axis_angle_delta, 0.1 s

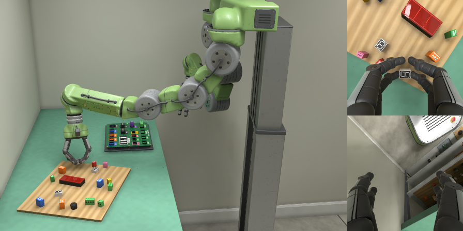R 190 -438 44, 0 0 -100, 50 87 0, 126, tips 18 -74 147, 18 74 147, -18 74 147, -18 -74 147. L 615 162 41, -9 24 -97, 94 35 0, 4, tips 18 12 144, 18 -7 142, -18 -18 145, -18 18 146. Base. Camera 182 1585 805, 4 -93 -37, -100 -5 2

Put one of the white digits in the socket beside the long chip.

right position: 0.0 0.0 0.0
left position: -1.9 -3.4 2.4; rotation: -0.01 0.06 -1.00 1.5; gripper: 1.9; thumb: 0.0 0.6 0.2; index: 0.0 -1.1 0.4; middle: 0.0 -0.1 0.1; ring: 0.0 0.0 0.1
base: 0.0 0.0 0.0
